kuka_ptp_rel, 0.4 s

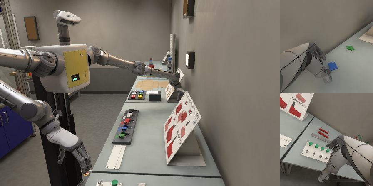R joints 42 109 -76 114 -114 19 -140, 442 -503 1021, 0 0 -100, 100 0 0, 104, tips 9 -10 133, 25 112 135, 6 113 135, -11 113 131. L joints 50 47 -34 25 106 -57 -36, 730 531 901, -5 -40 -92, -99 13 0, 21, tips 15 -25 122, 17 -77 123, 7 -47 80, -11 -43 71. Torso joints 851. Base. Camera 878 -979 1475, -31 90 -30, 95 32 -3

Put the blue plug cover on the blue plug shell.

R: PTP_REL {A1 0.00, A2 -0.01, A3 -0.01, A4 -0.03, A5 0.05, A6 -0.01, A7 -0.05}
L: PTP_REL {A1 -4.26, A2 1.55, A3 -2.51, A4 10.84, A5 -0.53, A6 4.88, A7 7.18}
L: GRIP(21.1)
